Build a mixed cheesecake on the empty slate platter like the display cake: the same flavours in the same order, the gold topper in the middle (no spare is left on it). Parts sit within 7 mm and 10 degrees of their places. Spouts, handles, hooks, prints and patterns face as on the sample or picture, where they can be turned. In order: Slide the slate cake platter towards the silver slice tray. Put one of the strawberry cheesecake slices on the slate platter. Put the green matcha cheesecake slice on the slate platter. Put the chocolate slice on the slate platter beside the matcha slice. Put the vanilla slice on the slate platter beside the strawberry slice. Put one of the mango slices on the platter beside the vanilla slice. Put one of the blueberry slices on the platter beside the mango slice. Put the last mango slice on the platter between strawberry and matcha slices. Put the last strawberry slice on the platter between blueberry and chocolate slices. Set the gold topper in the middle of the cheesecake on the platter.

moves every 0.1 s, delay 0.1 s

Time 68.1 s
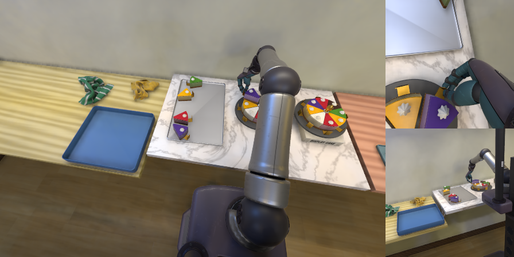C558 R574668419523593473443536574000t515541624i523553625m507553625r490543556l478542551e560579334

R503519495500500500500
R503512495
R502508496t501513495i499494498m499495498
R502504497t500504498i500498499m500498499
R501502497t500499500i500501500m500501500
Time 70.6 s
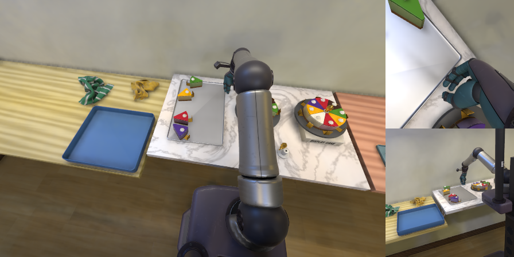C558 R549669420501593464498536593007t515536624i524558625m506558625r490540566l479539559e540574333

R464499503500526500500
R464499503500526500500
R465499503500526500500
R465499503500526500500
R465499503500526501500
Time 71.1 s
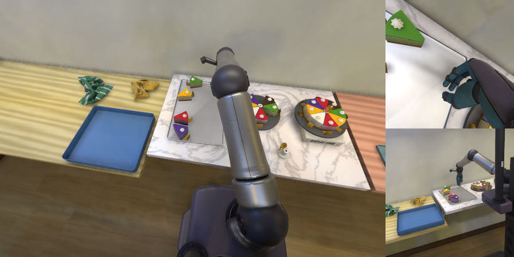C558 R534669422489593466531536588007t515536624i524558625m506558625r490540566l479539559e526577333

R465499503500525501500
R465500502500525500500
R465499502500525500500
R464499502500526500500
R465499502500526500500
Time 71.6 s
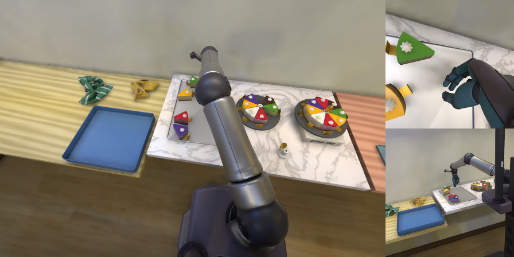C558 R519669424477593472559537572007t515536624i524558625m506558625r490540566l479539559e515582332

R466499502500525501500
R467499501500524501500
R471499501500521501500
R475499501500517500500
R483499500500513500500
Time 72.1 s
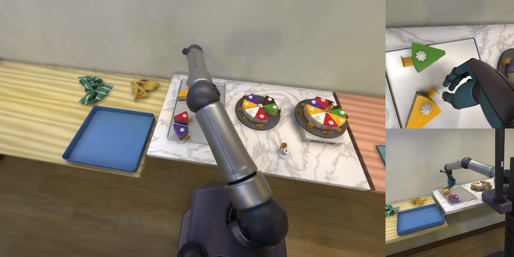C558 R505669425468593481579537549007t515536624i524558625m506558625r490540566l479539559e509590332

hold
R497499499
hold
hold
hold
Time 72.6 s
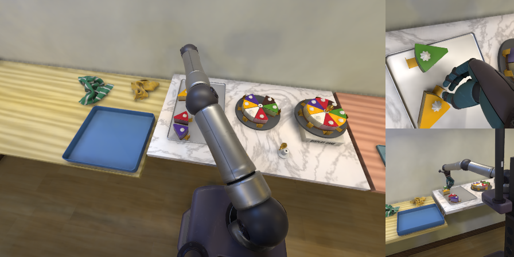C558 R502669426467593484583537541007t515536624i524558625m506558625r490540566l479539559e508594333

R501508498
R501516498
R502522498500500501500
R501521499
R502517499
R501512499t500505500i500496500m500496500
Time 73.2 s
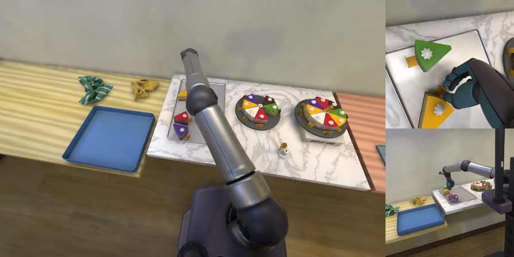C558 R502675426466593484583537541007t515536624i524558625m506558625r490540566l479539559e508597334

R501507498
Rt500505500i500496500m500496500
R501501498t500500499i500495500m500501500
Rt501506498i500499499m500499499
Rt501513496i499497498m500496498r500500498l500501499
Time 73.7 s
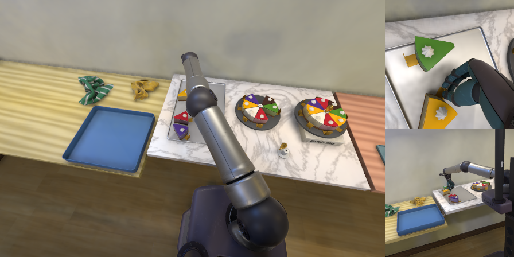C558 R502678426466593484583538541001t515538625i524554626m506554625r490540566l479539559e508598334

Rt502519493i498495497m500493497r500500497l501500497
Rt502518493i498493497r500500497l501500497
Rm499492496r500500497l501501497
Rr500500497l501500497
R501497499r500500497l500500498
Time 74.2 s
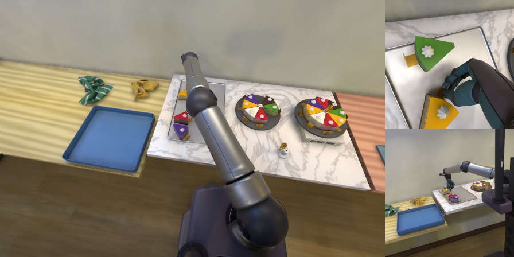C558 R502678426466593484583538541000t515541624i523554625m506554625r490540562l479539556e508598334

R501488499t502516494r500500497l500500498
R502475498499500500500
R509461494499503500500r500501498l500501498
R519453488500506500500
R534453481500512500500e497456483
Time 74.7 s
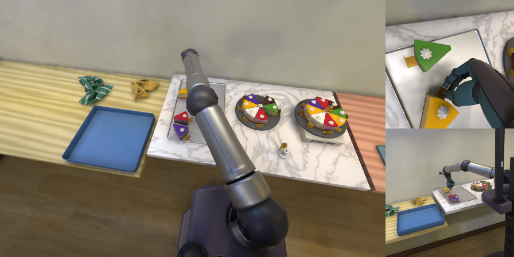C558 R503673425466593483583538541000t515541624i523554625m506554624r490540559l479540553e509595333

R546459474500516500500r500501498l500501499
R556470468500520500500
R561479466500522500500
R564488464499524500500r499502499l500501499
R565494463499524500500
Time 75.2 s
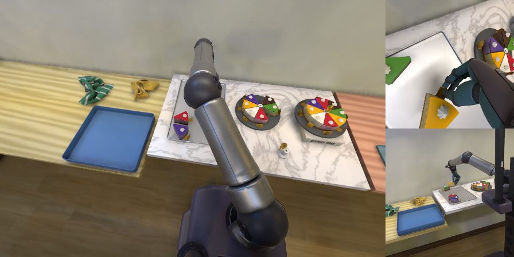C558 R520658416464593492590537522000t515541624i523554625m506554624r490541556l478541551e508577326

R566497463499524500500
R566498463500524500500
R565499463500524500500e510486495
R565499463500524499500
R564499463500525500500
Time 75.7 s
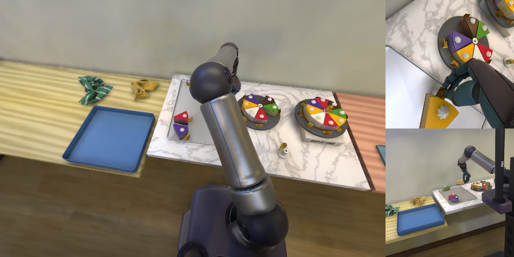C558 R546657403463593504592538490000t515542624i523554625m506554624r490543556l478542550e512567322

R565499463500525500500
R566498463500525500500
R565499464499524500500
R565499464499524500500t501515494
R564499464500524500500
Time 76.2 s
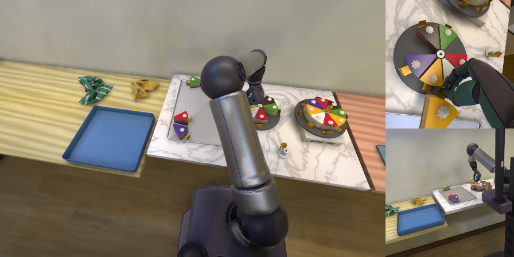C558 R572657389466593516584537460000t515542624i523554625m506554624r490543556l478542550e519563322

R565499463500524500500
R564500464500524499500
R560504465500523499500e527508512
R555508469500521500500e527511513
R543514475500516500500
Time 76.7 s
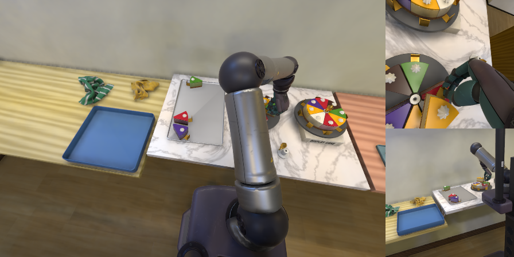C558 R598657376474593526566537434000t515541624i523554625m506554624r490543556l478542550e529563325

R532517481500512500500
R519513488500507500500
hold
hold
hold
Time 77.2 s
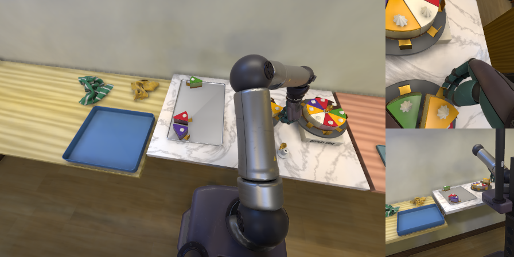C558 R610663369478593529554536424000t515541624i523554625m506554624r490543556l478542550e536568329

hold
R500509500500499500500
R500519501
R500527502499499501500
R499528502
R498524502
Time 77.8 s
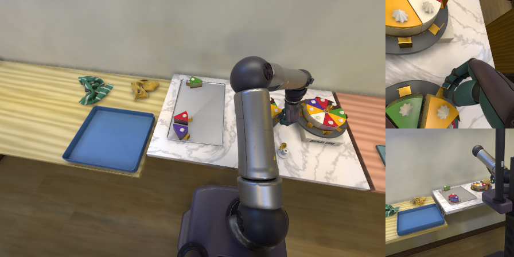C558 R611668369478593529555536424000t515541624i523554625m506554624r490543556l478542550e537570331

R498519502
R498512502
R498508502t500511496i499495498m500493497
R498504501t500504499i500498500m500498499
R499502500t500499500i500501500m500501500
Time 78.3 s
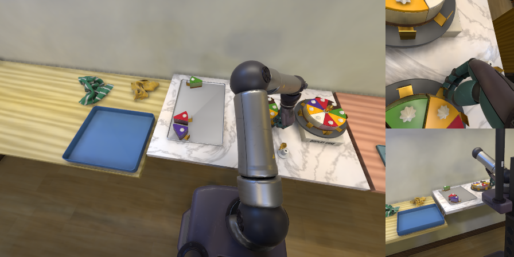C558 R610675370478593528555536424000t515541624i523554625m506554625r490543556l478542550e538575333

Rt500498500i500503500m500503500
hold
R500500499
Rt500498500i500499500
Ri500499500r500499502l500499501
Rt500498500i500501500r500498506l501498505
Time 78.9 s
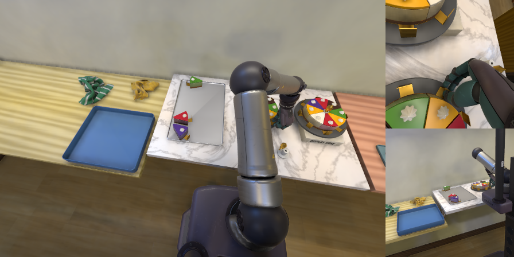C558 R609676371478593528554536424004t515538624i523557625m506557625r490543556l478542550e538575334

R500493499500499500500i500501500l500498504
R499482499r500499504l500499502
R492471500500497499500m500501500r500499504l500500502
R480465501500494499500
R464465503501489500500
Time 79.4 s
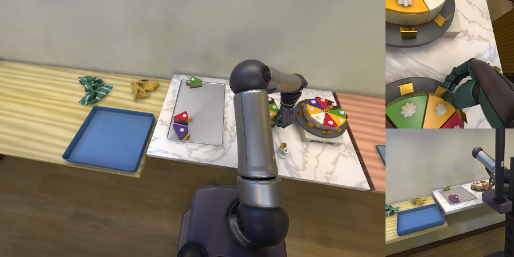C558 R609672371477593528556536425006t514536624i523557625m506557625r490541562l478540555e537572332

R449470504501485500500t501499500r500500501l501500502
R439478504500482500500r500500501
R433486505500481500500r500500501e458481474
R431492505500481500500r500500501l500500502e459485475
R431496505500480500500e462488475
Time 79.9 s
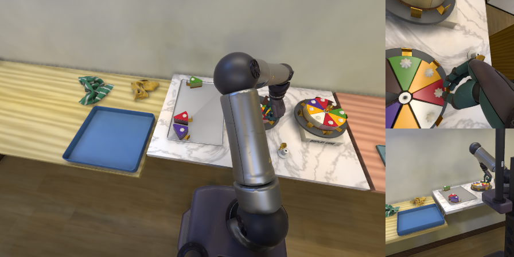C558 R589661373473593524569536438007t515536624i523557625m506558625r490540565l479540558e524562323

R431498505500480501500e466489475
R430499505500480501500l500499501
R430499505501480501500
R430499506501480500500
R430500505501480500500l501500500
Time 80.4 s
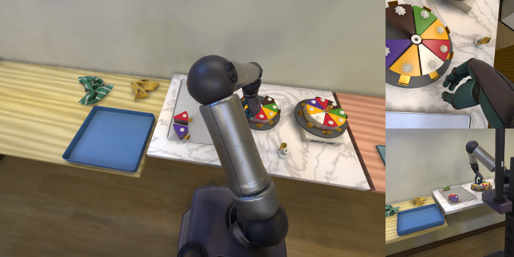C558 R561660375467593516584536459007t515536624i523557625m506558625r490540566l478539560e510557312

R430500506500480501500
R430499505500480501500
R430499505500480501500
R430500505501479501500
R430501506501479501500
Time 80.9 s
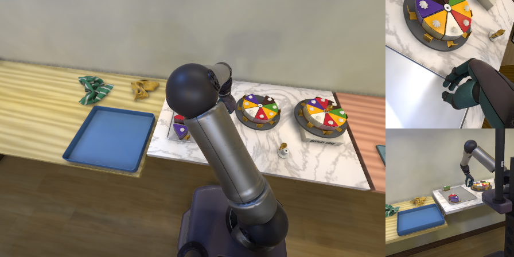C558 R532660377464593506592537484007t515536624i523557625m506558625r490540566l479539560e500556304

R433506505500481501500
R438512505500483500500e479514494
R450519503500486500500e480517499
R464523502501489500500
R478521501
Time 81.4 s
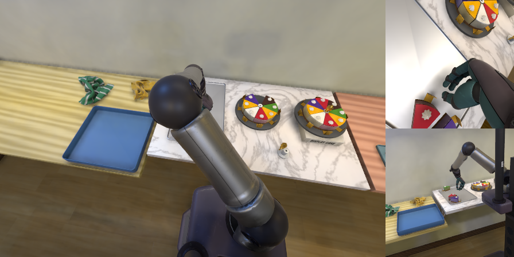C558 R506663379463593497593537508007t515536624i523557625m506558625r490540566l479539560e493559300

R490514500
R497506499500499501500
hold
hold
hold
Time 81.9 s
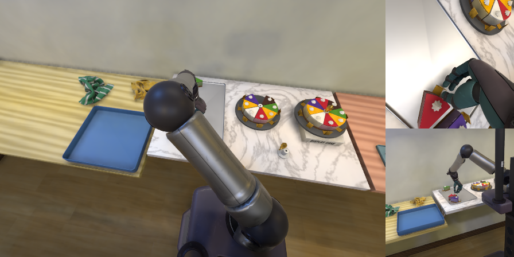C558 R501669380463593495592537513007t515536624i523557625m506558625r490540566l479539560e490562301

R501507499
R502516499
R502522499
R502521499
R501517499
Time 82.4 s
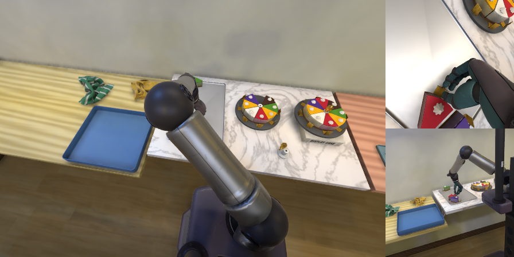C558 R501674380463593495592538513007t515536624i523557625m506558625r490540566l479539560e490564303

R500512499t500505500i500496500m500496500
R500507499
R501504499i500496500m500496500
Rt499500500i500500501m500496500
Rt500505498i500499499m500500499
